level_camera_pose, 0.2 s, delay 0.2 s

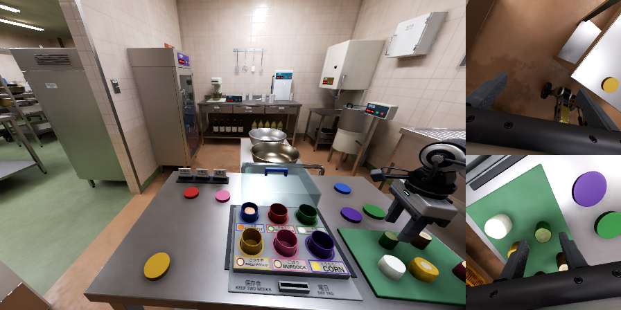R 426 347 275, 0 100 0, 31 0 95, 49. L -445 211 147, -5 99 13, 95 1 33, 110. Base. Camera 430, 0 45 89, 100 0 0
R606587319500600500531500595049 L389553287495599513595501533110 B500500500

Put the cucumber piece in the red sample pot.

R606593319500600500531500595049
